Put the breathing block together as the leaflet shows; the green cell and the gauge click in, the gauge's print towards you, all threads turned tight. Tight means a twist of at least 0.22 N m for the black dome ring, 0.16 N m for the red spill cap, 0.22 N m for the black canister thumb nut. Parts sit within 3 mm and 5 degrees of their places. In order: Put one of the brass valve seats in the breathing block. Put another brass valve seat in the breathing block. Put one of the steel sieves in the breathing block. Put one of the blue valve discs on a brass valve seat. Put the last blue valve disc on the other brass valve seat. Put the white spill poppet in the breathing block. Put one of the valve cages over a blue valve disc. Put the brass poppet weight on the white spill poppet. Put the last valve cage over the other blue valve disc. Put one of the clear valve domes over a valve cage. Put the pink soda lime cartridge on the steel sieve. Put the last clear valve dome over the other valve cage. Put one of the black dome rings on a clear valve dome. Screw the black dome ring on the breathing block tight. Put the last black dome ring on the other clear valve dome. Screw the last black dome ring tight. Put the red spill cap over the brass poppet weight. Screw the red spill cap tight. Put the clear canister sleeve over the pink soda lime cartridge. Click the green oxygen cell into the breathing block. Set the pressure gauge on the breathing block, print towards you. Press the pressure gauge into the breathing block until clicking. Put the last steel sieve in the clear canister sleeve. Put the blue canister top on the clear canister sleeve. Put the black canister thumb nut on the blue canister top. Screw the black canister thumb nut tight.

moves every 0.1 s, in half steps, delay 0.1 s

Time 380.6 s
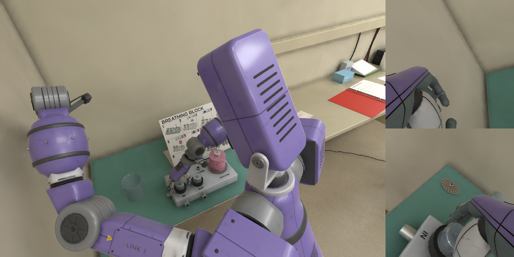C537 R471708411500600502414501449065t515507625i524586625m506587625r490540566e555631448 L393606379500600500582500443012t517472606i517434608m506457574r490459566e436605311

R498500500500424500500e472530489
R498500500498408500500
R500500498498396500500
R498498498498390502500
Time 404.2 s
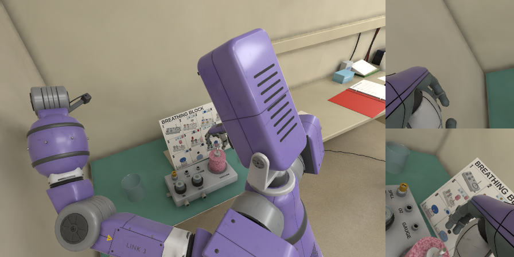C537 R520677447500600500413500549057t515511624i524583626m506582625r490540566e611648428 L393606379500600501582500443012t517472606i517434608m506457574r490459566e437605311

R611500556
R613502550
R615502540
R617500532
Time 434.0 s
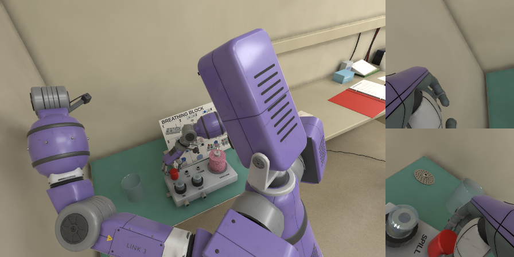C537 R463702428501600501405501469035t515523624i524574625m506573625r490541559e556635447 L393606378500600501582500443012t517472606i517434608m506457574r490459566e437605311

R500502498500584500500
R500502498500592500500r500501499
R498502500500604500500
R498502500500612500500
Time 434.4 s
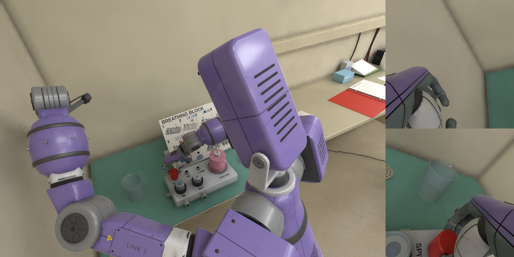C537 R463702428501600500404501527035t514523624i523573626m506573625r490542557e557639446 L393606379500600500582500443012t517472606i517434608m506457574r490459566e437605311

R498500500502614500500e425542467
R498500500502614500500
R498500500502594500500t501506499i500497500m500498500
R498500500502558498500t500501500i500501500m500501500
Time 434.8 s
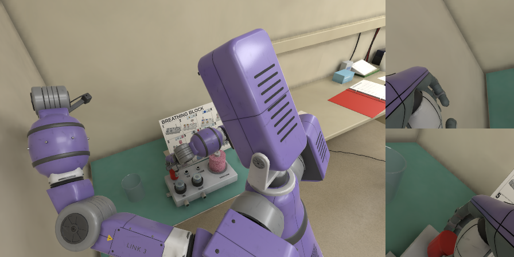C537 R463702428500600500451500587035t514522624i523572625m506572625r490542556e544648440 L393606379500600500582500443012t517472606i517434608m506457574r490459566e437605311

Rt501500500m500501500
R500502500500502498500t501499500i500502500m500502500
R500502500500476500500t501499500i500503500m500502500e518486514
R502502500500436500500t501498500i500504500m500503500
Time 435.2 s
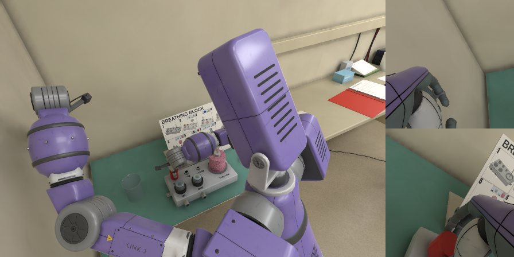C537 R463702428500600500474500597039t513520624i523574626m506573625r490542556e538651436 L394606379500600501582500443012t517472606i517434608m506457574r490459566e437605311

R502500502500404498500t501495500i500504500m500504500r500499503
R504500502498390498500t501496500r500499505
R502500500498388500500r500498506e573456535
R502500500498388500500r500499505
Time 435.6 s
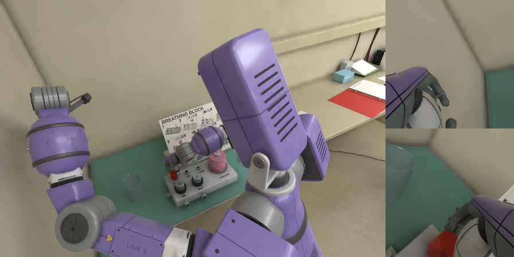C537 R463702428501600501426500568047t514516624i523578626m506578625r490541559e550645443 L393606379500600501582500443012t517472606i517434608m506457574r490459566e437605311

R500500500498396500500m500501500r500499504e534450521
R498496502498410502500r500500503
R498498504498420502500
R500500502498422500500
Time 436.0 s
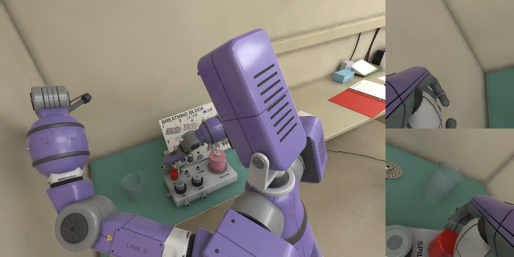C537 R463702428501600501400501502049t515515624i523578626m506579625r490540565e557636447 L393606379500600501582500443012t517472606i517434608m506457574r490459566e437605311

R498500502498424500500
R498498502500422502500
R498500500500414502500
R500500498498402500500
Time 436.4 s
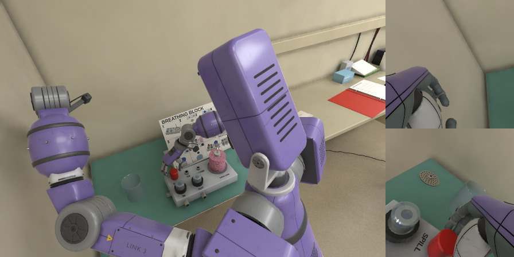C537 R463702429500600501413501450049t515515624i523578626m506579625r490540566e554635447 L393606379500600501582500443012t517472606i517434608m506457574r490459566e437605311

R498498498498394500500
R498500500500390500500t500501500i500499500
R498498500500408500500t500505500i500495500m500495500
R500498498500442500500
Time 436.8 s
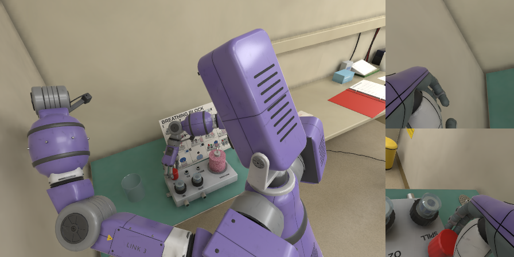C537 R463702429499600500467500406049t515515624i523578626m506579625r490540566e538639441 L393606379500600500582500443012t517472606i517434608m506457574r490459566e437605311

R500500500502472500500t500505500i500495500m500495500
Rt500504500i500494500m500495500
R500500502502498498500t500504500i500499500m500495500
Rt500504500m501500500
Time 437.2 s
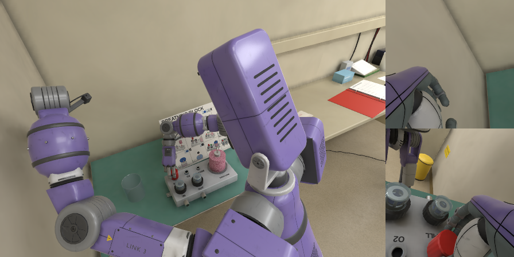C537 R463702428499600500494500400038t515521624i524574626m506573625r490540566e530639438 L393606378500600501582500443012t517472606i517434608m506457574r490459566e437605311

Ri500496499m500499499
R502502502t501507498i500492498m500496498r500500498
Rt501512497i499490498m500492498r500500497
R502500502500510500500r500500497
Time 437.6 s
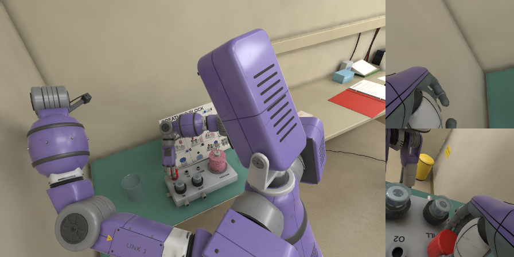C537 R463702428500600500494500400036t515522625i524574626m506573625r490540565e529639437 L393606379500600501582500443012t517472606i517434608m506457574r490459566e437605311

R502500502500544500500r500500497e546496523
R502502502500580500500r500500497
R502502504500600500500r500500497
R502502502500602500500r500500497
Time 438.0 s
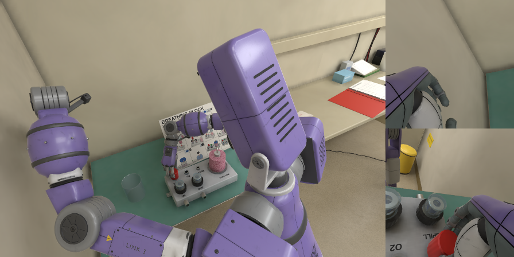C537 R463702428500600501467501406035t515522624i524573625m506572625r490540561e538638441 L393606378500600501582500443012t517472606i517434608m506457574r490459566e437605311

R502500502500598502500e581480526
R504500502500588502500t502511498r500501498
R504502502500582500500
R504502500500578500500
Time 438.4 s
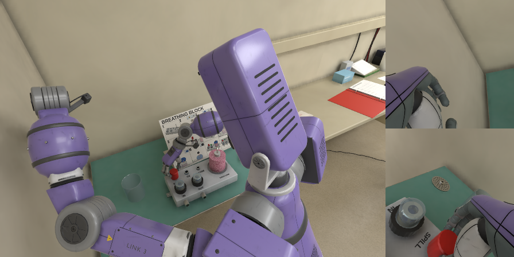C537 R463702429500600501416501446035t515523624i524573625m506572625r490541558e553635447 L393606378500600501582500443012t517472606i517434608m506457574r490459566e437605311

R504502500500578500500r500501499
R504502500498582500500
R502502500500584502500
R502502498500590502500r500501499
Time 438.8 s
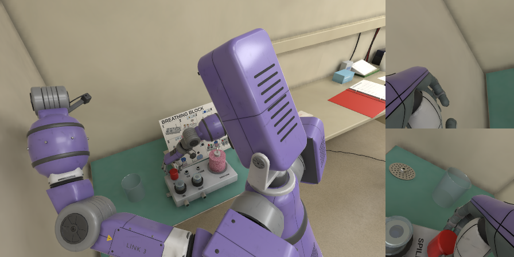C537 R463702428501600500400501498035t515523624i524573625m506572625r490542557e557635447 L393606379500600501582500443012t517472606i517434608m506457574r490459566e437605311

R502502498500598500500
R500502500500602500500
R500500498502606500500
R500500498502606500500
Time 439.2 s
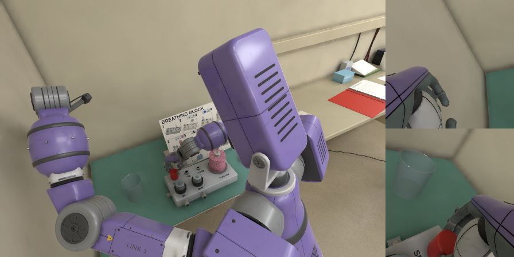C537 R463702428500600499420501560035t516522624i524573625m506571625r490543556e552643444 L393606379500600500582500443012t517472606i517434608m506457574r490459566e437605311

R500500498500604500500e417534458
R500500498500584500500t500506499i500496499m500498499
R500500498502550498500t500501500i500501500m500501500
Rt501499500
